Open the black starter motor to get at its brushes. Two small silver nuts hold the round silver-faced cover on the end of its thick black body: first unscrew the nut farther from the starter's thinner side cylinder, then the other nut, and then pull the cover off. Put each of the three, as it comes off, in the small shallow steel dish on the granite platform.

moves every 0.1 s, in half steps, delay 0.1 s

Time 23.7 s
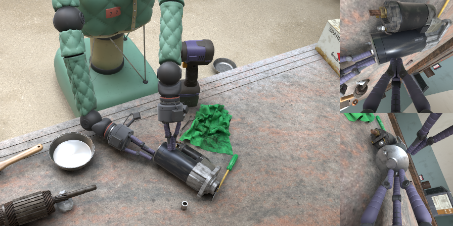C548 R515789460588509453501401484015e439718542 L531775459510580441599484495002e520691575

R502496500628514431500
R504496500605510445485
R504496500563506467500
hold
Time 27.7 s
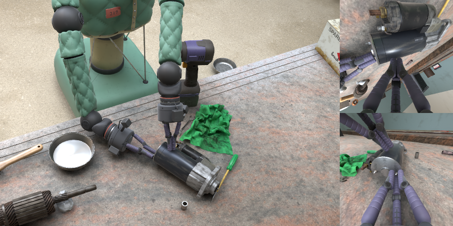C548 R515789460588509453464447423009e439717540 L531775459510580441599484495002e520691575

hold
R500496502475498513500
R500496502433494535500
R500496502397490555500
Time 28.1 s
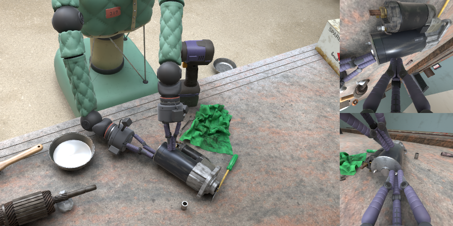C548 R515789460588509453469434431008e439717541 L531775459510580441599484495002e520691575

R500496502378488565500
R500496502374486567500
R500496502372486569500
R500496502372486569500
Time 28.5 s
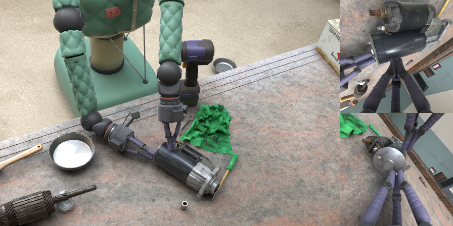C548 R515789460588509453509400497008e440719544 L531775459510580441599484495002e520691575

R500496502372486569500
R500496502395488555510
R500496502437494533507
hold
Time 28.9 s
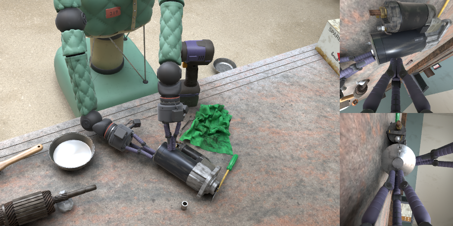C548 R515789460588509453538427557008e440722547 L531775459510580441599484495002e520691575

hold
hold
hold
R500496504523502488500
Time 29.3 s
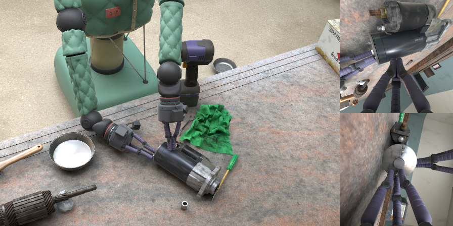C548 R515789460588509453539429559015e440722548 L531775459510580441599484495002e520691575

R498496504565506465500
R498496504603510445500
R498496502622512435500
R500496502626512433500
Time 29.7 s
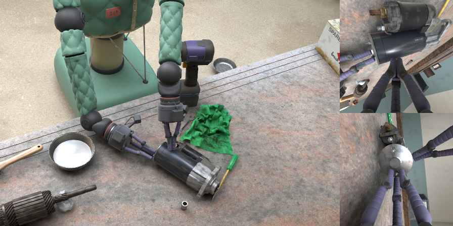C548 R515789460588509453512401503015e439719544 L531775459510580441599484495002e520691575

R500496502628512431500
R500498502628512431500
R502498500628512433500
R504496500603510445485
